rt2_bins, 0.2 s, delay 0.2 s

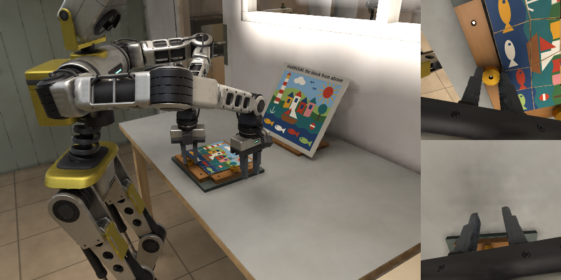R 500 -99 87, 0 -1 -100, -75 -66 0, 35. L 301 50 49, 0 0 -100, 100 5 0, 25. Base. Camera 468 -977 601, -8 90 -42, 100 7 -5

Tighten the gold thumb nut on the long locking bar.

0 128 128 128 128 128 128 174 128 128 128 128 128 128 164 128 128 128
